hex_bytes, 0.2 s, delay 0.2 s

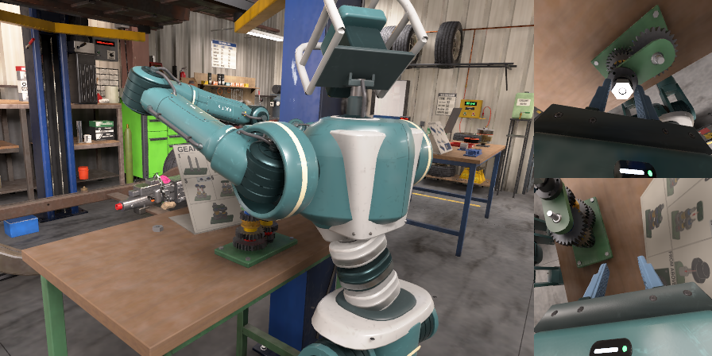R 21 287 1213, -40 82 -41, -72 -1 70, 51. L -29 269 987, 0 100 0, 100 0 4, 42. Base. Camera 1305, 1 22 98, 100 -4 0

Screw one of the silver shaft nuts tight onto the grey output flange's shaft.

80080080080080080088A8008008008038022A69F5800800800
